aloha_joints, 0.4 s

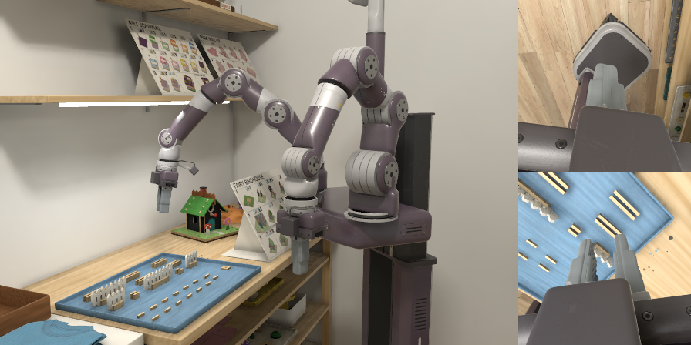R joints 26 33 9 95 9 37 -41, 481 -370 204, 15 3 -99, 14 -99 -1, 21. L joints 25 -19 60 104 0 35 3, 300 300 193, 0 0 -100, 48 -88 0, 0. Torso joints 748. Base. Camera 744 1283 550, -33 -93 -14, -94 34 -1
[0.438, -0.325, 1.042, 1.814, 0.006, 0.611, 0.060, 0.00, 0.454, 0.578, 0.156, 1.653, 0.162, 0.638, -0.715, 0.23, 0.748, 0.000, 0.000, 0.000]

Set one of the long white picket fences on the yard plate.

[0.439, -0.326, 1.042, 1.814, 0.007, 0.611, 0.059, 0.00, 0.342, 0.627, 0.193, 1.623, 0.282, 0.592, -1.024, 0.23, 0.748, 0.000, 0.000, 0.000]
